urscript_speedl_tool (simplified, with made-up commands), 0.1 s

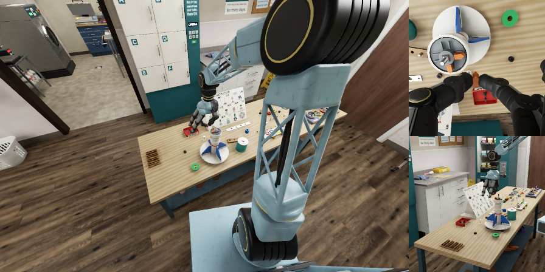R 17 565 624, -1 100 0, -95 -1 -31, 5, tips 0 -17 175, 30 99 175, 0 11 177, -30 99 175. Base. Camera 876, 0 73 68, 100 0 0

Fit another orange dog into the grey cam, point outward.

speedl(in_tool([0.145, -0.167, -0.006, -0.05, 0.00, -0.58]), a=5)
rq_move(255)
set_thumb([0.000, 0.000, 0.000])
set_index([0.000, 0.000, 0.000])
set_middle([0.000, 0.000, 0.000])
set_ring([0.000, 0.000, 0.000])
set_base([0.000, 0.000, 0.00])
